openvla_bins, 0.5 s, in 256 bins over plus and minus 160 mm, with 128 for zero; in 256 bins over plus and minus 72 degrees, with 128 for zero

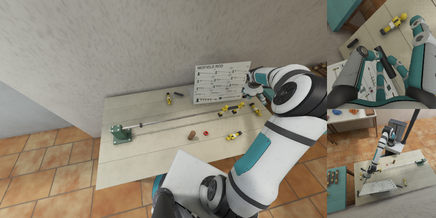R 622 -101 774, 52 32 79, -83 42 38, 19, tips 0 -12 142, 89 -29 145, 16 14 145, -15 13 145, -89 -29 145. Base. Camera 1563, 0 -55 -84

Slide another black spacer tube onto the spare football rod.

133 169 120 128 128 129 7 128 128 128 128 128 128 128 128 128 128 128 128 128 128 128 128 128 128
